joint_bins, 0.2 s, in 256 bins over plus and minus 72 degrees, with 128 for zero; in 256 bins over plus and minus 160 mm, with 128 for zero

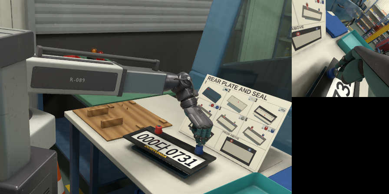R joints 44 81 148 -37 -75 84, 448 -538 904, 0 0 -100, -51 -86 0, 1, tips 15 40 122, 24 59 122, 6 54 123, -9 32 78, -18 32 70. Torso joints 703. Base. Camera -648 -539 1444, 92 19 -34, 22 -97 8

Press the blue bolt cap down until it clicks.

128 128 129 128 128 128 0 128 129 128 128 124 127 128 128 128 128 128 128 128 128 128 128 128 128 128
